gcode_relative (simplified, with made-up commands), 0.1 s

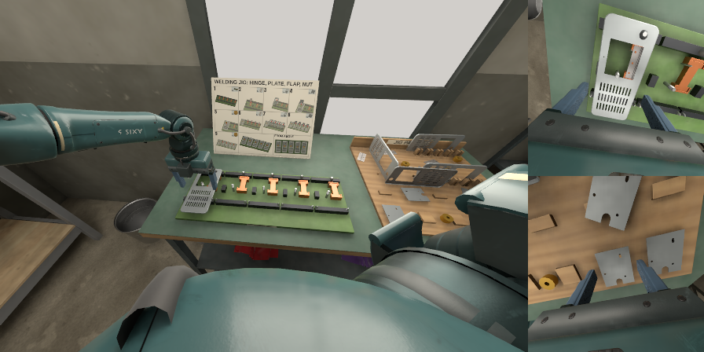R 53 -762 34, 0 -1 -100, -51 -86 1, 71. L 530 -4 70, 1 1 -100, -50 -87 -1, 94. Base. Head -25 46. Camera 102 -34 492, 63 -30 -72, -43 -90 0

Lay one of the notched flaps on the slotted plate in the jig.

T1 G91 G1 X0.3 Y0.0 Z-1.9
